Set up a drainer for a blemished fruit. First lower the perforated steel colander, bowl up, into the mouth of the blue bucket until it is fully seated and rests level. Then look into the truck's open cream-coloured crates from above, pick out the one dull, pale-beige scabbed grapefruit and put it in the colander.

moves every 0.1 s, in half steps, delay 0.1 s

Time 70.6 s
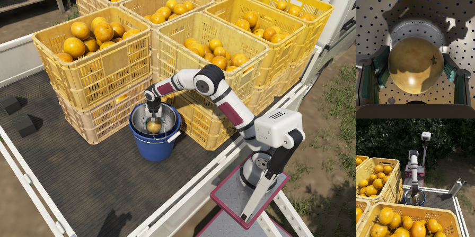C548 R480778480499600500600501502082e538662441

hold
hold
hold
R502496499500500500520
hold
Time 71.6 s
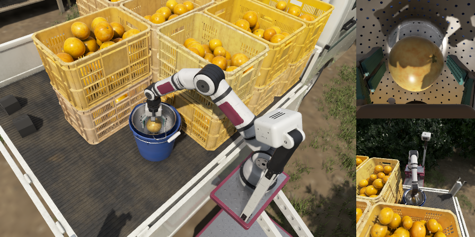C548 R480774480499600500600501502102e539661440

R504414498
R502398499
R502396499
R503400501
R503406501
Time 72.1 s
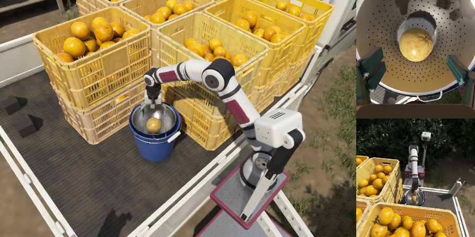C548 R480749480499600501600501502102e547651435

R502420499
R502442499
R502466499
R502484499
hold
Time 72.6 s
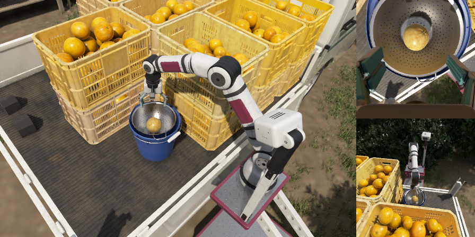C548 R480736480499600500600501502102e550647433

hold
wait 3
R503498501
hold
R502498499
hold
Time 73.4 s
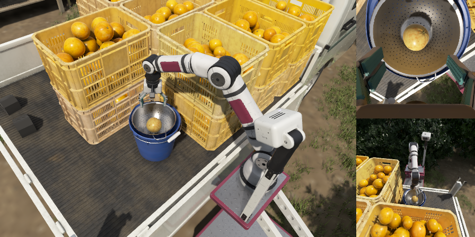C548 R480736480500600500600500502102e549647433

hold
hold
hold
hold
hold
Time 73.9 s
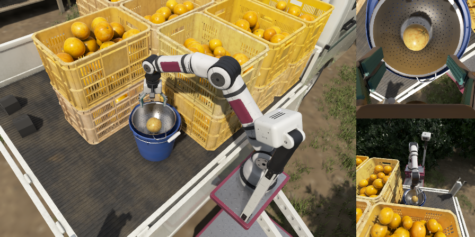C548 R480737480500600500600500502102e549647433

hold
hold
hold
hold
hold
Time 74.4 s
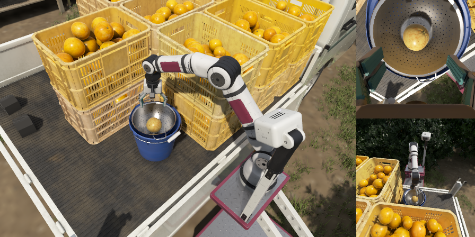C548 R480737480500600500600500502102e549647433

done
